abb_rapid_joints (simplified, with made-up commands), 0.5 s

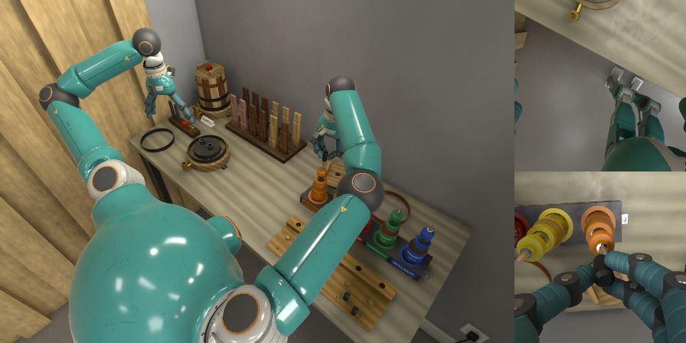R joints 111 29 -68 53 96 -100 -41, 576 -27 1076, 0 4 -100, 0 100 4, 4, tips 0 -12 144, 12 12 146, -12 8 146. L joints 123 111 -79 116 -60 110 -29, 306 399 1173, 0 0 -100, 42 -91 0, 126, tips 0 75 145, 12 -74 147, -12 -74 147. Torso joints 467. Base. Camera -46 -370 1726, 47 51 -72, 70 -72 -5
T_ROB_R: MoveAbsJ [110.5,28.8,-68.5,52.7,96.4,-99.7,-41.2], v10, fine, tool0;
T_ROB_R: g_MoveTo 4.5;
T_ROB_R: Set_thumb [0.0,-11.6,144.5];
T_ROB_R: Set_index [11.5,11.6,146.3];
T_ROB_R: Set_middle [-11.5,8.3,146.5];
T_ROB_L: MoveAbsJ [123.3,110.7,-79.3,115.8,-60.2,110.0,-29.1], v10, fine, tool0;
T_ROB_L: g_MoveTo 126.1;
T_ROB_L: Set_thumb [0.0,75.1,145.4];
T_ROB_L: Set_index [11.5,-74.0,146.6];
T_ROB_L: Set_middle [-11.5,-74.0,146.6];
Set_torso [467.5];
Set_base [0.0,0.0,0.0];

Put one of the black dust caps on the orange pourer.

T_ROB_R: MoveAbsJ [108.7,30.1,-67.7,55.4,96.2,-97.4,-40.3], v30, fine, tool0;
T_ROB_R: g_MoveTo 0.0;
T_ROB_R: Set_thumb [0.0,-4.6,141.5];
T_ROB_R: Set_index [11.5,6.5,144.3];
T_ROB_R: Set_middle [-11.5,2.4,144.4];
